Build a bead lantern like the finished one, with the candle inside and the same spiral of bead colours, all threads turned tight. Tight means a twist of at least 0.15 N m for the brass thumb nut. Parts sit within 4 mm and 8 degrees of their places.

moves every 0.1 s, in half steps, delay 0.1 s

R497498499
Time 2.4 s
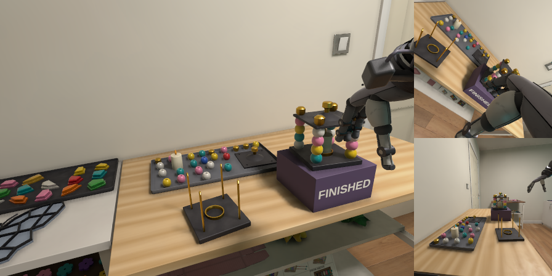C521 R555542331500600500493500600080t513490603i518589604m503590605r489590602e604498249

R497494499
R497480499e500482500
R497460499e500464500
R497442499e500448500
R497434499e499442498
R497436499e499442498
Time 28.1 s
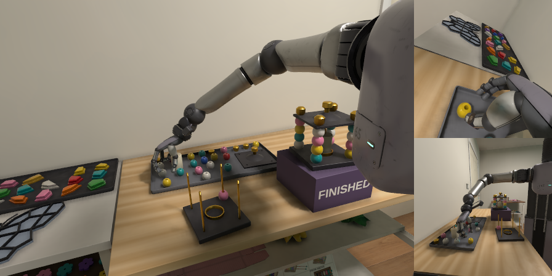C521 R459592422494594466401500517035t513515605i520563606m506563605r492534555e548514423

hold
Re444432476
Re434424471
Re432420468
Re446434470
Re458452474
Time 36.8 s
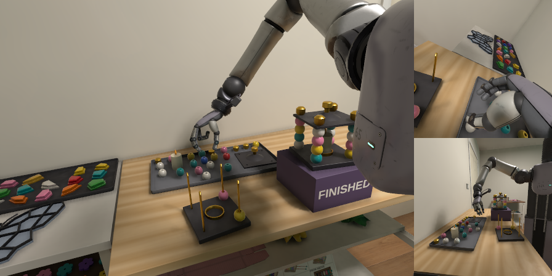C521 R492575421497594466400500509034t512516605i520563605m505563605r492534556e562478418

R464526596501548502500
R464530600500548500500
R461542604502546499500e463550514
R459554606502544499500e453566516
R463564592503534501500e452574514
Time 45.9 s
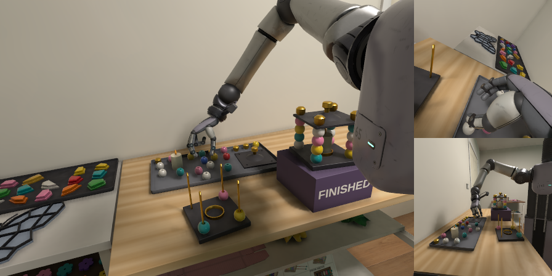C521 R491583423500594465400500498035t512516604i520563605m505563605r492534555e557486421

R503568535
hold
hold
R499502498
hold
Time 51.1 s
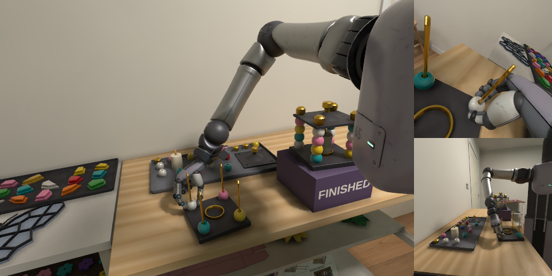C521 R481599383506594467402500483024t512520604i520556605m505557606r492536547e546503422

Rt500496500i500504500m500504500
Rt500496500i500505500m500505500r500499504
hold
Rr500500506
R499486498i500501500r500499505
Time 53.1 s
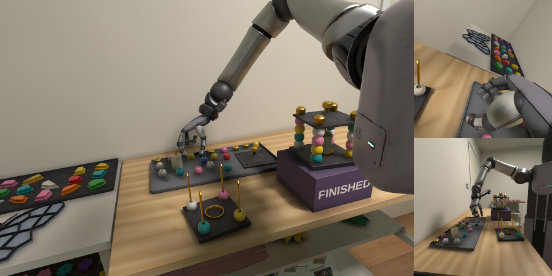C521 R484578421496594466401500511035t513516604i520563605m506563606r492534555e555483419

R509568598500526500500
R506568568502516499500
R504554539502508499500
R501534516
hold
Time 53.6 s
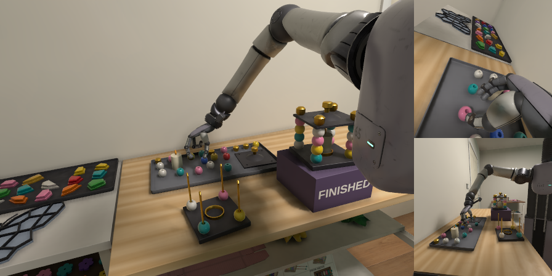C521 R485591437492594466403501525035t513516604i520563605m506563606r492534555e554496423

hold
hold
R501498497
R501500496
R499512490
R497526484501500502500
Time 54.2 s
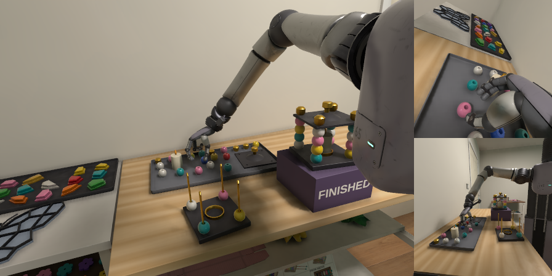C521 R485593437491594467403500526035t513516604i520563605m506563606r492534555e554497423

R498536482
R498540486
R499536490
R500530494t500504500i500496500m500495500
R501520496t500505500m500494500
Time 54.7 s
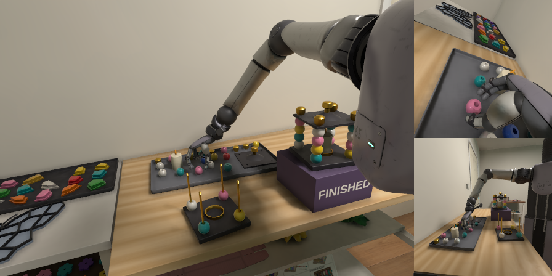C521 R485600435491594467403500526033t513516604i520562605m506562606r492534555e554503424

Ri500496500m500494500
Rt500504500i500496500m500495499
R500494500t500504500i500496500
R499472498t500499500i500496500m500499500
R501446496t500503499i499500500m499498499
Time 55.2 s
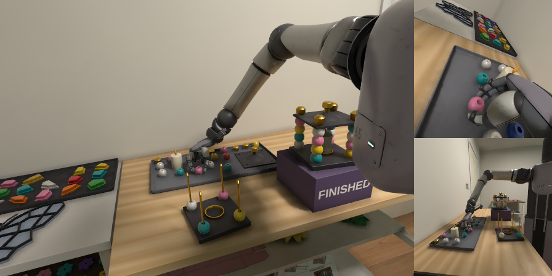C521 R485601435491594467403499526024t513520605i520557605m506557605r492534555e554504425

R506416481500492500500t500509498i499498499m499495498r500500499
R514396466500484500500t501515497i499496499m499493498r500500497e513406481
R524392444500474500500t501514497m500493498
R531402429500464500500i500494499m500492498
R536418418500458500500m500491497r500500498
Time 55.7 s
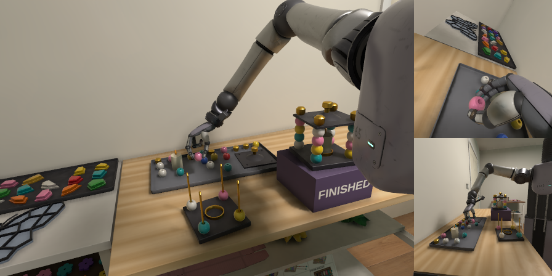C521 R487582427494594466401499514021t513523604i519556605m505556606r492534552e558487421

R537434414499454498500t500513497r500500498
R536448412499452498500r500500498
R536458410499452498500
R535466408500452500500t500513496r500500498
R536470406500454500500
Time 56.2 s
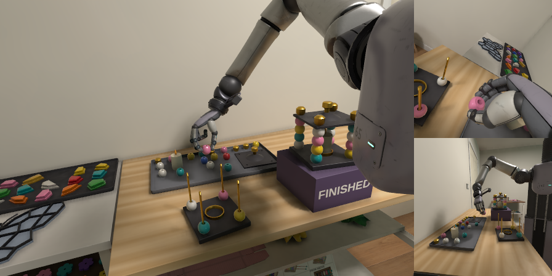C521 R495571410506594467402499481021t513522605i520555605m505556606r492534550e560475416

R538474405500454500500
R539478403500454500500t499513496r500501499
R540482398500452500500e491472478
R544488391497454499500t499512497i499496499m500492497r500501499e487474479
R546492384499456498500t500510498m500493498r500501499
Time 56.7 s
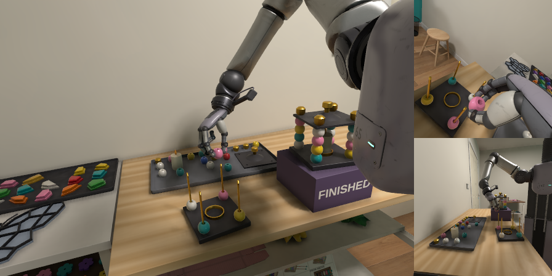C521 R503567390516594471413499450021t512522604i520555605m505556606r492535548e560468411

R547500381499462498500t500509498i499497499
R542508398500474500500r500501499
R535514421
R522512451i500497499
hold
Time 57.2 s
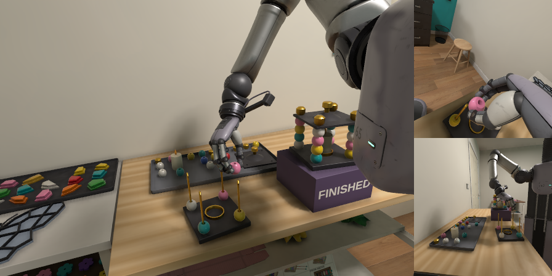C521 R511569371521594474423500436021t512522604i519555605m505556606r492536547e558467410

hold
hold
R499500498
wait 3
R500500500
hold
hold
R499500498
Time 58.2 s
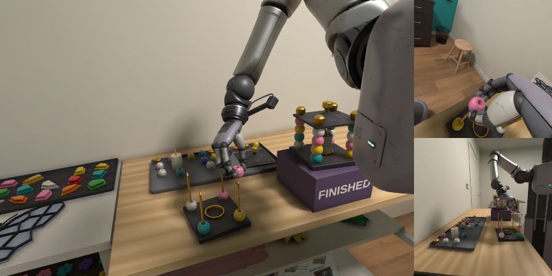C521 R512570370521594474423499436021t512522604i520555605m505556606r492536547e558468411

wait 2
R499506496
R498514494
R498522494
R498530494
R499546496
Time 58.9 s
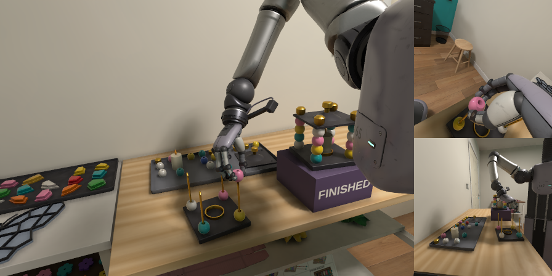C521 R512573370521594474423499436021t512522604i520555605m505556606r492536547e556471413

R499562498
R499580498
R499590498
R499582498
R499566498t500508498i500498500m500495498
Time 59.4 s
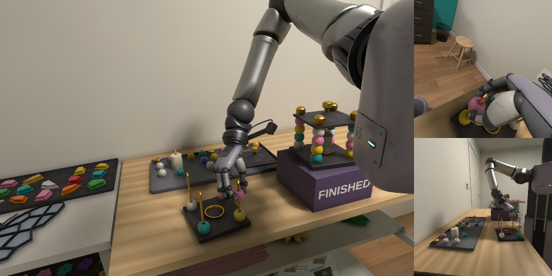C521 R512588370522594474423500436021t513521604i520555605m505555606r492536547e552486419

R499540498t500503500i500499500m500498500
R499520498t500499500i500501500m500501500
R499508498t500498500i500502500m500502500
Rt500497500i500504500m500504500
Rt500496500i500505500m500505500
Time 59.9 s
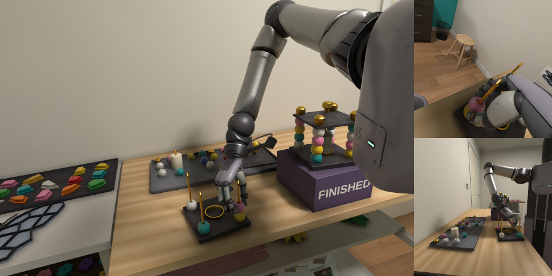C521 R511593370521594474423500436026t513519605i520557605m505558606r492536547e551491421

Rt500496500i500505500m500506500r500499504
Rm500504499
R501498497i500502500r500499504
R501484497r500499505
R501460497i500501500
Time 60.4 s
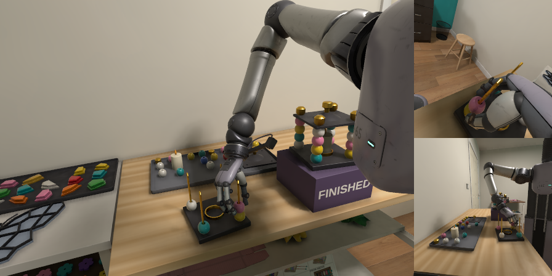C521 R511593370521594474423499436035t512515605i520562605m505563605r492534552e551491421

R499430498r500499503
R499404498t500501500r500500502
R492398513e525402454
R478410541500502500500e519414456
R464434575500510500500
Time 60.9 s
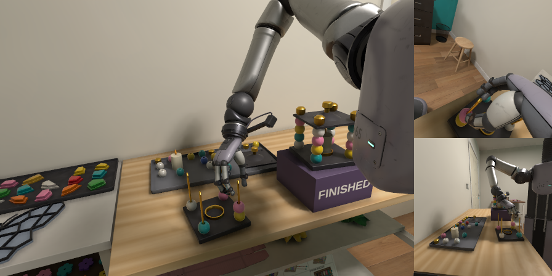C521 R511578371521594474423499436035t513516605i520563605m505563605r492534555e554478417

R454462604499522498500
R456486622499534498500
R462502628500542500500
R474510626500546500500
R486514623500548500500
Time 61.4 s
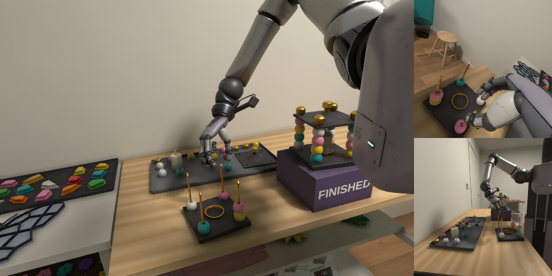C521 R502573395515594469411499455035t513516605i520563605m505563605r492534556e559473415

R497518619502548499500
R505522616502548499500
R516528617502548499500
R527536620502548499500e521534518
R535546619500546500500e515540520
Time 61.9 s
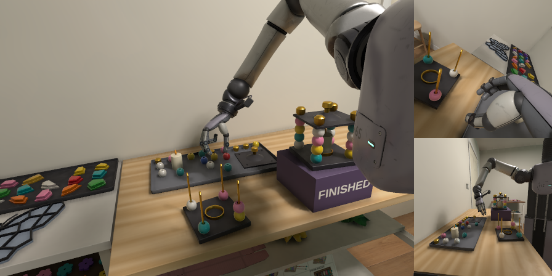C521 R502577417505594466401500484035t513516605i520563605m505563605r492534556e563478418

R543556616502542499500e516548522
R541564598502532499500e517560526
R534566571502520499500e514566525
R522556541
hold
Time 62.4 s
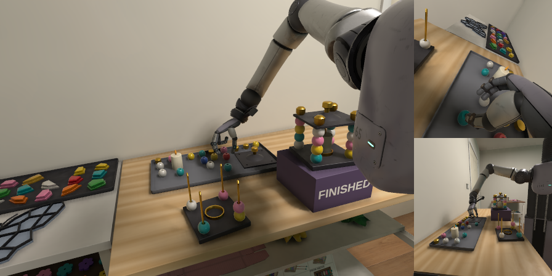C521 R510590439497594465400500508035t513516605i520563605m505563605r492534556e567491424

R504514505
hold
hold
hold
R499514490
R499528484
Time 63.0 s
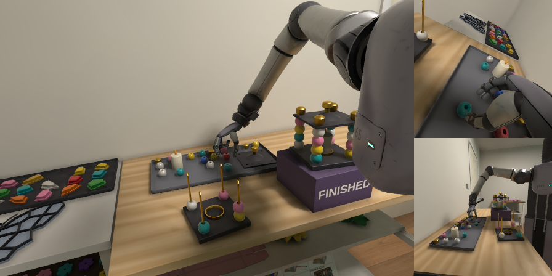C521 R511592439497594466400500508035t513516605i520563605m505563605r492534556e568493424

R500540481
R499542484
R499538490
R500530494t500505500i500496500m500496500
R499520498m500495500
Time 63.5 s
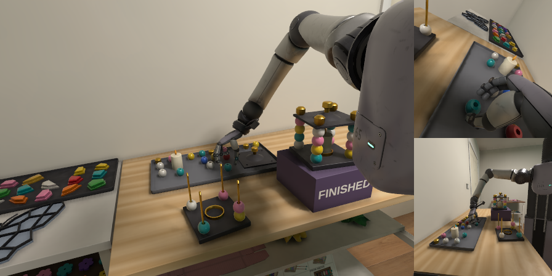C521 R510600437497594466400500508035t513516605i520563605m505563605r492534556e569500426

R499510498t500505500i500496500
Rt500505500i500496500m500495500
R499494498t500505500i500496500m500495500
R501472497t500500499i500496500
R498446494t500505499i499499500m500499500
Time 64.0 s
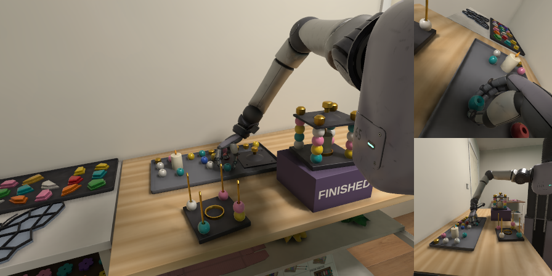C521 R510602437497594466400500508023t513521605i520557605m505557605r492534556e569500426

R492414482t501511497i499497499m500498498r500500498
R485394467t501516496i499496499m500496498e477394468
R474390447i499494498r500500497e465384457
R463396428i499492498m500493498e458388449
R453412410r500500498e462406447
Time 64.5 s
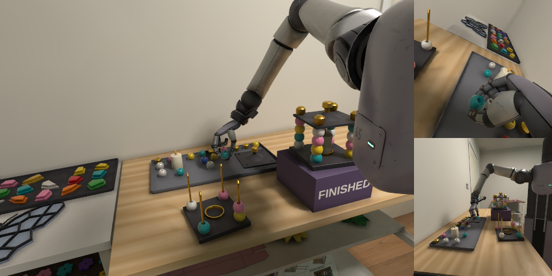C521 R507584431497594466400500508021t513524604i520558605m505557605r492534553e564480419

R447428397r500500498e474426452
R443442390r500500498e486448463
R441454385e494464475
R440464383r500500498e496482487
R437472380e498500501
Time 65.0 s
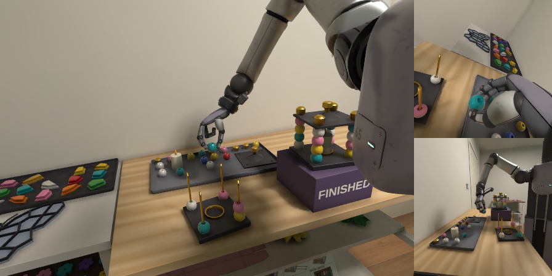C521 R496571410497594466400500509021t513524604i520557605m505556605r492534550e561469412

R437482380e497524516
R438492382r500501498e495546529
R448502399e494562538
R462510422e494568538
R478510453e497552528
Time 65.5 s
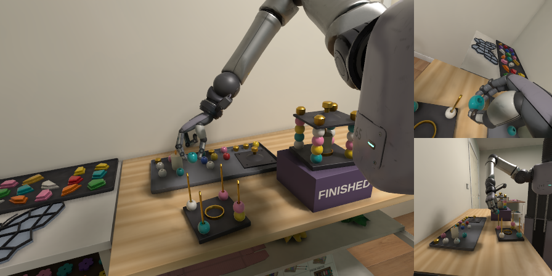C521 R484569388497594466400500508021t513524604i520557605m505556605r492535548e559477417

Rr499501499e501528516
Re503512508
Re501506504
R499498496501500502500e501502502
hold
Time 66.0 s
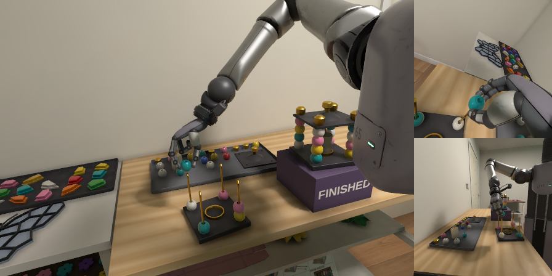C521 R482570384497594466400500508021t513524604i520557605m505556605r491536547e559481419

hold
hold
hold
R502508499
R502516499
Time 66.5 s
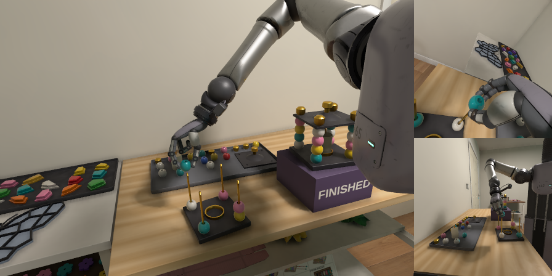C521 R482570383497594466400499508021t513524604i520557605m505556605r491536547e559482419

R502524499
R501532497
R501546497
R499562498
R499580498
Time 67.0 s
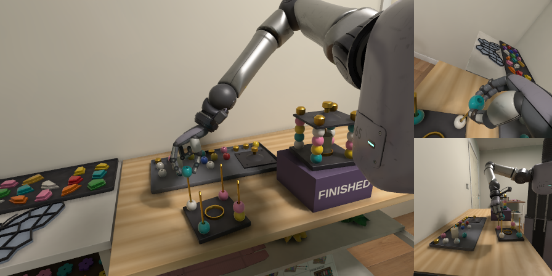C521 R482576384497594466400500508021t512524604i520557605m505556605r491536547e559491423

R499590498
R502582499
R502564499t502510498i500495499m499495499
R502540499t501503499i500498499m500498499
R501520497t500499500i500501500m500501500
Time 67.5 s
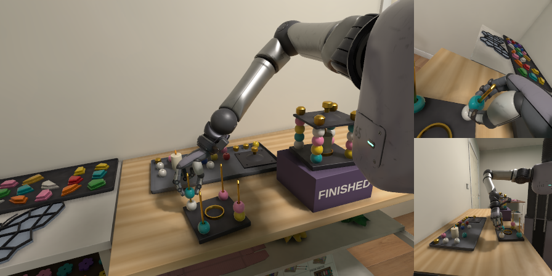C521 R482592384497594466400500508021t513523604i520557605m505556605r491536547e557505425

R499508498t499498500i500502500m501502500
Rt500497500i500504500m500504500
Rt500496500i500504500m500505500
Rt500495500i500504500r500499504
Ri500502500m500503500r501498505
